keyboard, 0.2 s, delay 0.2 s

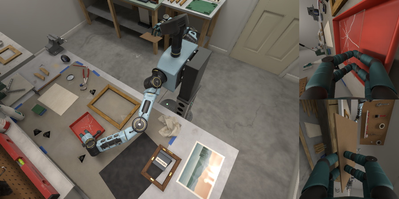R -14 886 1221, -57 17 -80, -10 -99 -14, 0, tips 18 -15 133, 19 -5 122, -19 -6 121, -19 -15 134. L -510 994 312, -60 55 58, 40 83 -39, 0, tips 18 13 131, 19 3 126, -19 1 125, -19 11 131. Base. Camera 1047, -5 86 50, 100 6 0

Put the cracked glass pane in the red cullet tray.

R> thumb 0 1 -1 index 0 0 2 middle 0 1 2 ring 0 0 -1 L> r1 k3 l3 thumb 0 8 2 index 0 -16 7 middle 0 -16 8 ring 0 13 4
